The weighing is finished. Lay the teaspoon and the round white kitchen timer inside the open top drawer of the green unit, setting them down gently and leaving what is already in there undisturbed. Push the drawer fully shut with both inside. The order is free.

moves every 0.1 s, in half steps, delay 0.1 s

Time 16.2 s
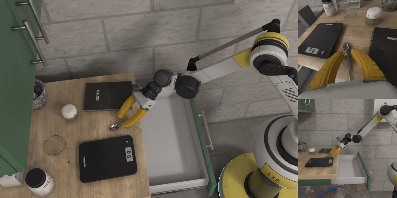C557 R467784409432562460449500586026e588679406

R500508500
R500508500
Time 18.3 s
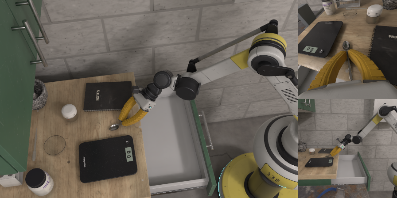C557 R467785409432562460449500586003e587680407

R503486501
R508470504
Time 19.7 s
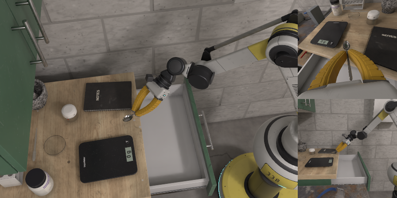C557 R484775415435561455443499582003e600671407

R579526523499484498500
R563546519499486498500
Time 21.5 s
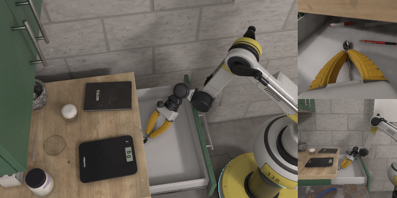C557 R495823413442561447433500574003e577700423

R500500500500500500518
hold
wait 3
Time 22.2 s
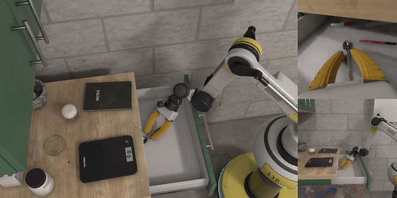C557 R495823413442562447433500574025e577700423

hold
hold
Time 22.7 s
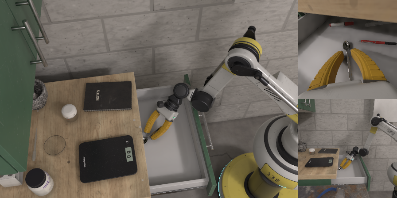C557 R495823413442562447433500574025e577700423

R504424501500506500500
R504410501500510500512
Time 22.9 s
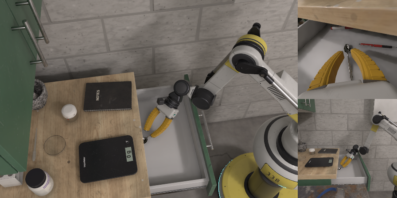C557 R495816413441562448434500575025e579696421

R507400502501516502500
R509398501499522503522
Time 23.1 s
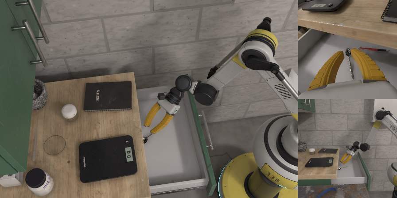C557 R495805413439562450437500577029e585687418

R503396503499526503500
R495398504499526503509
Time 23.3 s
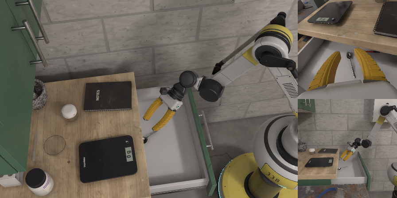C557 R496797413436562454442500581047e592678414

R477402506499528503500
R456412508499528503507
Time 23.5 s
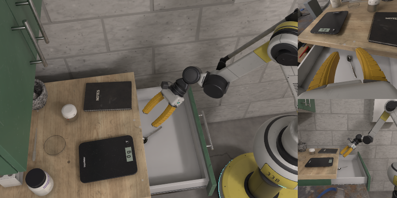C557 R495783414431562462452500588057e601671408

R432428510501526502500
R413446509501522504504
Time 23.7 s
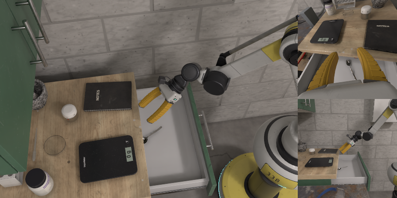C557 R490774415428562469460501592064e607666403

R399468512499520504500
R396486511499516504504
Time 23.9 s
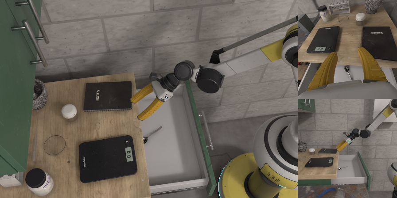C557 R480769415426562474467500594069e607665401

R394496509499512504500
R394502509501512502503
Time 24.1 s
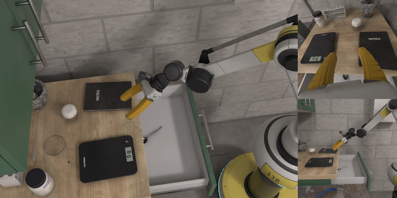C557 R469768417424561478472500596073e602668401

R394506509501512502500
R394506509501510502503
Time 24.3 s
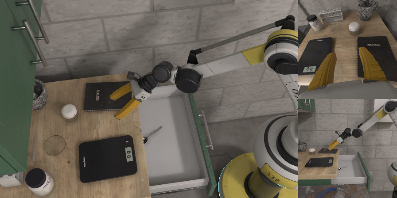C557 R457768418424561481476500597077e596672402

R396506509501510504500
R396506511501510504503
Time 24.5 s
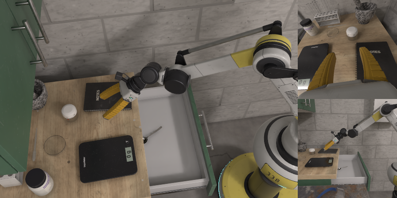C557 R449769418423561482478501598080e589677402

R404506508501510502500
R416504506499510503500
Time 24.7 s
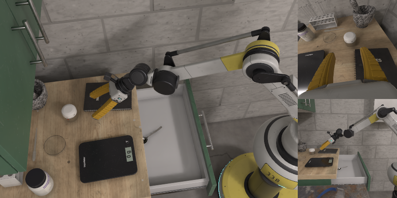C557 R435769420422561486482500598083e583683402

R437504506
R453504505501506502500
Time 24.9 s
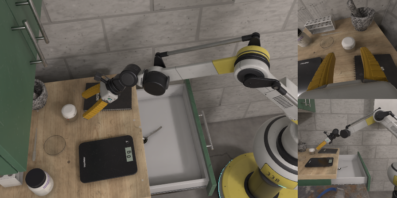C557 R427770420422561488485501599083e577689403

R472504503501504502500
hold
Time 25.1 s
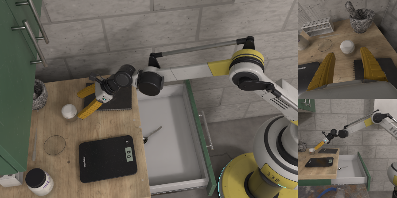C557 R423770421421561489487501599083e574693403

hold
hold
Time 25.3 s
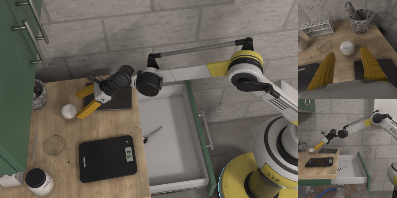C557 R422770421421560489487500599083e574694403

R485514499
R472530499500500500497
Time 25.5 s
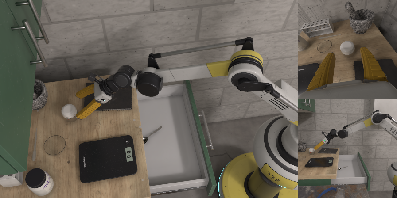C557 R422770421421560489487500599083e574694403

R461542496
R459542497
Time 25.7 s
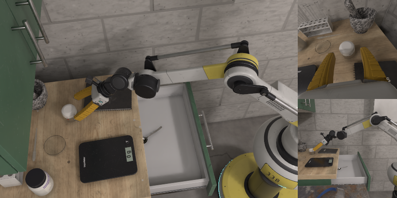C557 R418774421421560489487500599083e571698403

R461540496
R467536496
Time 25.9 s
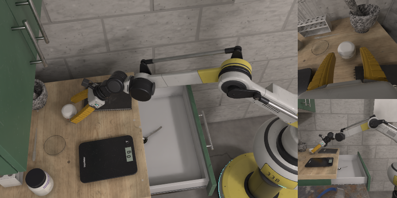C557 R414779420421561489487500599081e567704403

R476528497
R482520497
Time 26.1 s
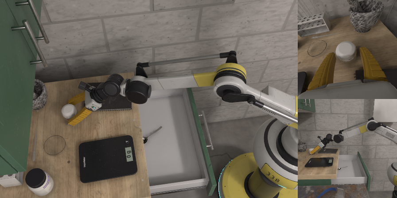C557 R410783420421561489487500599081e564709403

R491510499
hold
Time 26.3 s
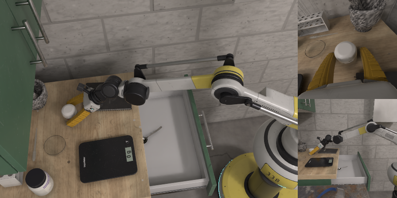C557 R409785419421560489487500599081e563713403

hold
R500500500500500500467
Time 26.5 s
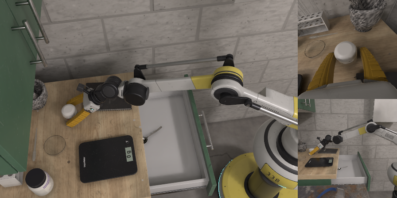C557 R409784419421560489487500599081e563714403

hold
hold
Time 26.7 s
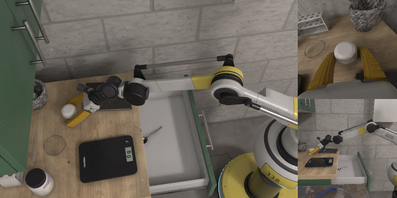C557 R409785419421560489487500599081e563713403

hold
hold
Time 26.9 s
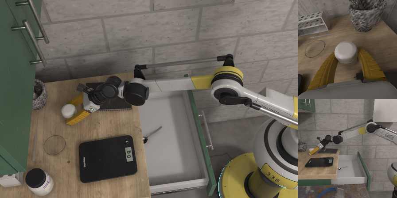C557 R409785419421560489487500599060e563714403

hold
R500492500
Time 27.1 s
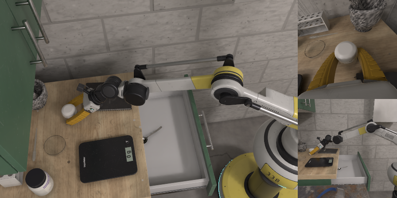C557 R409785419421560489487500599059e563713403

R503480501
R511462503
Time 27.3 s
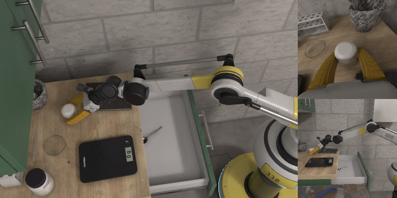C557 R409784419421560489487500599059e563713403

R522448503
R524454503
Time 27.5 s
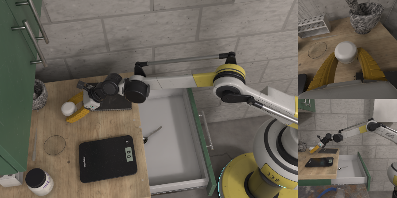C557 R410781420421560489487500599059e564710403

R513476502
hold
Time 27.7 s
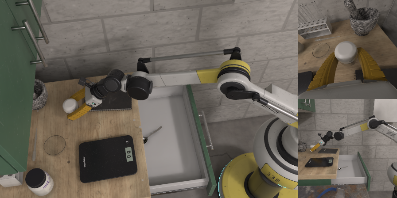C557 R413775420421560489487500599059e567705403

hold
hold
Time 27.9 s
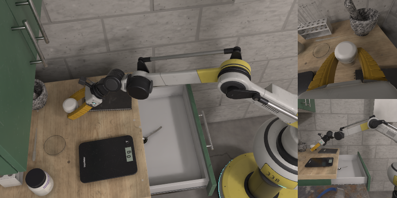C557 R413775420421560489487500599059e567704403

R526498508
R554498516
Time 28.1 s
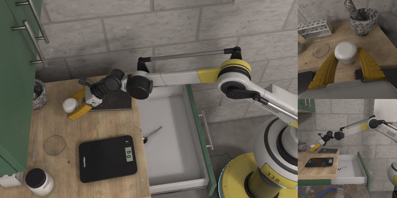C557 R413775420421560489487500599059e567704403

R582494526
R597496532501500496500
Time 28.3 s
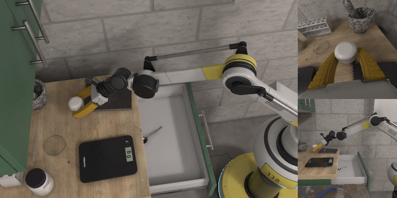C557 R418774422420560489487500599059e570699403

R603496534
R606496535501500496500
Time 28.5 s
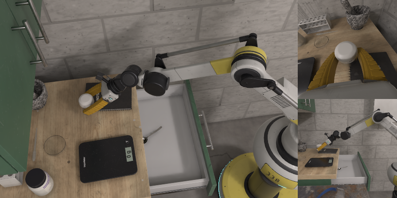C557 R431774426421560490487500599059e576691404

R606496535501500496500
R606496535
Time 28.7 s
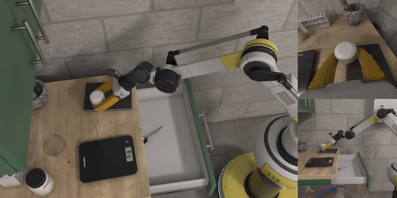C557 R443773430421561490488500599059e582685405

R608496536501500496500
R606498535
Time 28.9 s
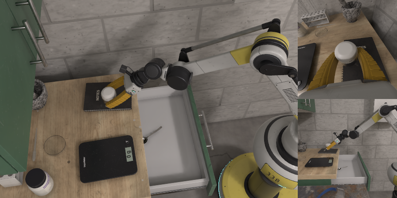C557 R454773433421561490488500599059e589679406

R605496533501500496500
R603498534
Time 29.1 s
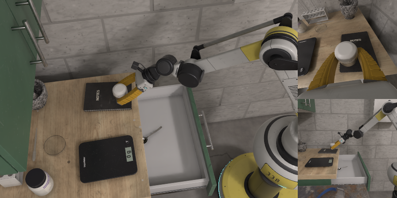C557 R463773436422562491488500599059e595674407

R604506536499500496500
R600518535499500496500
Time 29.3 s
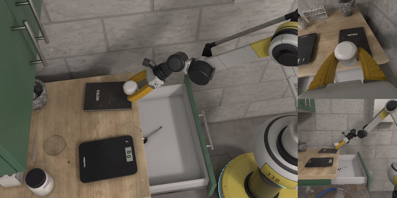C557 R477773441422562491488499599059e601670407

R581540528501498496500
R557564519
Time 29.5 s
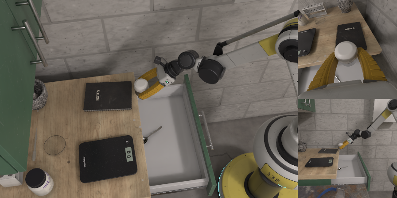C557 R488775444423563491488500599059e606668408

R530590514
R511604507499500496500
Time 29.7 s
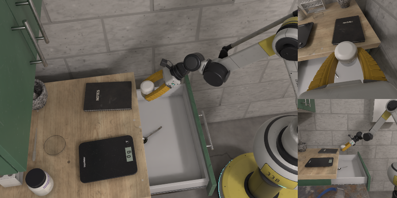C557 R493783446423563491488500599059e605669411

R499608503
R496604499
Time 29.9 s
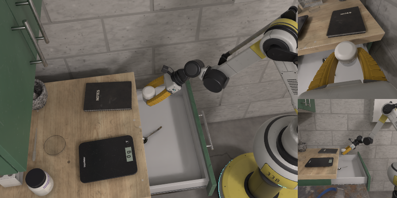C557 R493795446423563490488500599059e599675416

R495594497
R496580499
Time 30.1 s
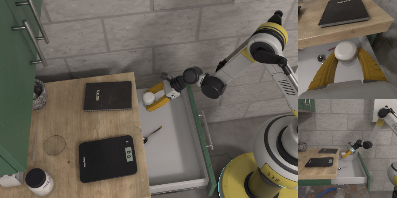C557 R492806446423563490488500599059e591683421

R497566499
R500552500
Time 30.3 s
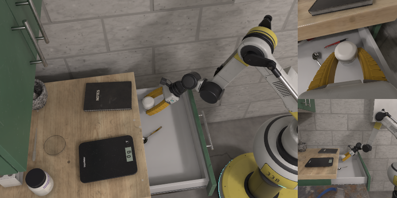C557 R492815446423564490488500599059e586690424

R500536500
R500524500
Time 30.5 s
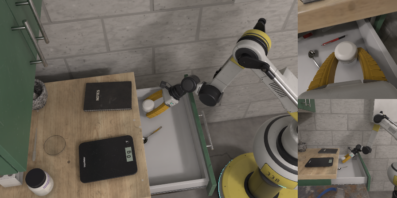C557 R492820446424564490488500599059e583694426

hold
hold
